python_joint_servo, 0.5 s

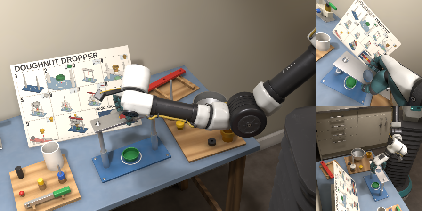R joints 38 -6 69 -38 -89 59, 588 -272 198, -1 0 -100, 47 -88 -1, 53, tips 16 13 125, 21 80 125, 4 80 125, -12 80 122, -28 88 110. Torso joints 452. Base. Camera 396 665 1000, 7 -77 -63, -100 -5 -5
arm.servo_j([0.658, -0.103, 1.211, -0.657, -1.560, 1.031])
arm.gripper.move(0.053)
arm.move_thumb(0.016, 0.013, 0.125)
arm.move_index(0.021, 0.080, 0.125)
arm.move_middle(0.004, 0.080, 0.125)
arm.move_ring(-0.012, 0.080, 0.122)
arm.move_little(-0.028, 0.088, 0.110)
torso.move(0.452)
base.move(0.000, 0.000, 0.000)

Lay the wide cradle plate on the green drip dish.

arm.servo_j([0.622, -0.097, 1.134, -0.656, -1.469, 1.095])
arm.gripper.move(0.038)
arm.move_thumb(0.017, 0.037, 0.120)
arm.move_index(0.021, 0.067, 0.124)
arm.move_middle(0.004, 0.074, 0.124)
arm.move_ring(-0.012, 0.078, 0.121)
arm.move_little(-0.028, 0.089, 0.110)
